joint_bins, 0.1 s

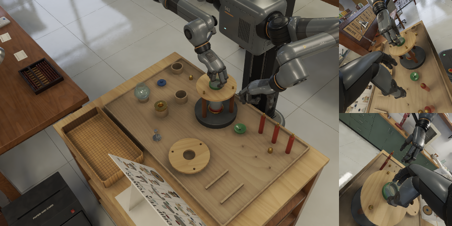R joints 104 36 -73 106 107 -51 2, 426 197 217, 0 2 -100, -1 100 2, 45, tips 17 15 124, 26 77 125, 6 77 125, -14 43 57. L joints 76 129 -67 119 146 -71 -54, 400 397 229, 0 0 -100, -50 87 0, 76, tips 16 0 124, 28 -93 125, 6 -93 125, -13 -41 66. Torso joints 544. Base. Camera 1092 943 1173, -33 -57 -75, -81 58 -9

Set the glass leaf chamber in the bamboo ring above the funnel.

128 128 128 128 128 128 128 137 128 125 128 128 131 128 128 131 128 128 128 130 128 128 128 128 128 128 128 203 128 128 128 128 128 128 128 128 128 128 128 128 128 128 128 128
